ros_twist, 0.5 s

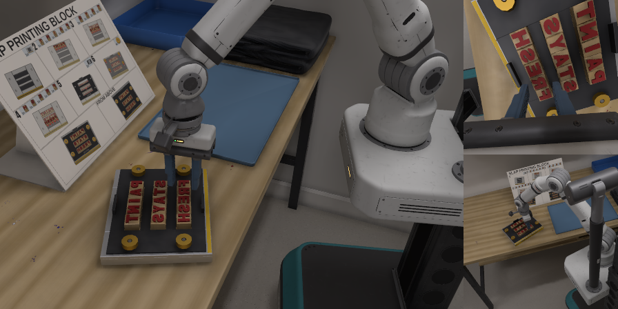R 518 275 65, 0 1 -100, 99 -12 0, 36. Camera 397 988 655, 4 -81 -59, -100 -8 5

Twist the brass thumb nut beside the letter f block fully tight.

twist: {linear: {x: 0.020, y: -0.116, z: -0.007}, angular: {x: 0.00, y: 0.00, z: 0.16}}
gripper: {position: 0.036}
